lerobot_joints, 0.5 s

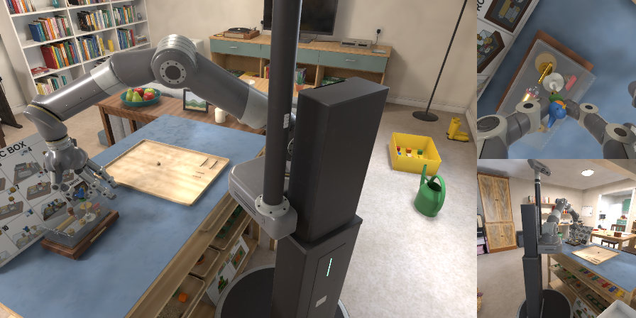R joints -70 48 -16 70 -10 79 145, 379 579 945, -3 -5 -100, -40 -91 6, 12, tips 0 -19 175, 30 97 176, 0 16 177, -30 101 174. Torso joints 746. Base. Camera -539 561 1566, 72 -45 -54, -53 -85 0
{"j1.pos": -70.2, "j2.pos": 47.8, "j3.pos": -15.9, "j4.pos": 70.5, "j5.pos": -9.6, "j6.pos": 78.9, "j7.pos": 144.9, "grip.pos": 8, "thumb_x.pos": 0.0, "thumb_y.pos": -19.2, "thumb_z.pos": 175.3, "index_x.pos": 30.3, "index_y.pos": 97.3, "index_z.pos": 175.6, "middle_x.pos": 0.0, "middle_y.pos": 16.4, "middle_z.pos": 177.4, "ring_x.pos": -30.3, "ring_y.pos": 101.5, "ring_z.pos": 174.3, "t1.pos": 746.3, "forward.pos": 0.0, "left.pos": 0.0, "turn_left.pos": 0.0}

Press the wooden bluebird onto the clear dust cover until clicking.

{"j1.pos": -70.3, "j2.pos": 48.4, "j3.pos": -15.8, "j4.pos": 70.6, "j5.pos": -9.2, "j6.pos": 78.3, "j7.pos": 145.3, "grip.pos": 0, "thumb_x.pos": 0.0, "thumb_y.pos": -7.1, "thumb_z.pos": 170.6, "index_x.pos": 30.3, "index_y.pos": 97.1, "index_z.pos": 175.7, "middle_x.pos": 0.0, "middle_y.pos": -1.4, "middle_z.pos": 170.0, "ring_x.pos": -30.3, "ring_y.pos": 108.4, "ring_z.pos": 169.9, "t1.pos": 746.4, "forward.pos": 0.1, "left.pos": 0.1, "turn_left.pos": 0.0}
